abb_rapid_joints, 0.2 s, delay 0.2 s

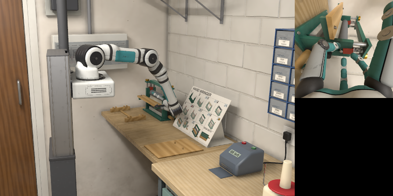R joints -23 88 63 114 75 -105, 621 475 993, 9 99 -4, 76 -4 65, 40, tips 0 -28 147, 112 -37 129, 16 23 146, -17 22 146, -112 -36 130. Torso joints 906. Base. Camera -98 -1714 1598, 25 94 -25, 97 -25 1
MoveAbsJ [-22.7,88.4,63.3,114.1,74.9,-105.0], vmax, fine, tool0;
g_MoveTo 40.1;
Set_thumb [0.0,-28.2,146.8];
Set_index [112.4,-36.7,128.9];
Set_middle [16.4,22.9,146.3];
Set_ring [-16.5,22.3,146.2];
Set_little [-112.4,-36.0,129.7];
Set_torso [905.7];
Set_base [0.0,0.0,0.0];

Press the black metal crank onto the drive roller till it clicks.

MoveAbsJ [-22.6,87.8,63.7,113.9,74.9,-104.7], vmax, fine, tool0;
g_MoveTo 40.5;
Set_index [112.5,-36.6,128.8];
Set_middle [16.6,23.4,146.6];
Set_ring [-16.6,22.4,146.1];
Set_little [-113.7,-37.1,128.3];
